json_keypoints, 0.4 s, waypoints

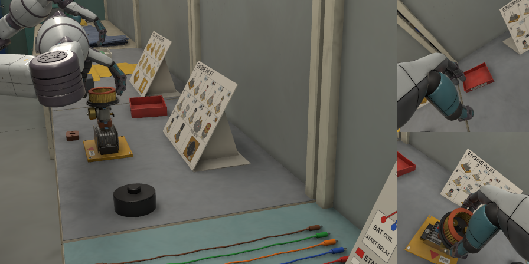R 590 -84 212, 1 0 -100, 100 -3 1, 98, tips 21 -1 153, 33 117 155, 9 117 155. L 608 360 314, 0 0 -100, -100 0 0, 70, tips 21 -13 153, 34 -103 155, 9 -103 154. Base. Camera 382 -1827 628, 28 91 -31, 95 -31 -3
{"right": {"points": [589.7, -83.2, 332.1, 531.5, -81.6, 211.8, 649.5, -85.4, 212.5], "thumb": [21.1, -1.1, 153.2], "index": [33.4, 117.4, 154.8], "middle": [8.9, 117.5, 154.6]}, "left": {"points": [607.9, 359.4, 434.1, 562.8, 359.7, 314.2, 652.7, 359.8, 314.1], "thumb": [21.4, -12.6, 153.4], "index": [33.6, -102.9, 154.7], "middle": [8.8, -103.0, 154.2]}, "base": [0.0, 0.0, 0.000]}

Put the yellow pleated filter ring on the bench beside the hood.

{"right": {"points": [589.2, -83.2, 329.2, 533.5, -81.5, 208.9, 646.2, -85.1, 209.6], "thumb": [21.2, 3.6, 153.5], "index": [33.4, 114.9, 154.8], "middle": [8.9, 114.3, 154.6]}, "left": {"points": [607.7, 359.6, 434.2, 562.2, 359.9, 314.3, 652.7, 360.0, 314.1], "thumb": [21.5, -12.1, 153.4], "index": [33.6, -103.0, 154.8], "middle": [8.8, -102.9, 154.3]}, "base": [0.0, -0.1, 0.000]}
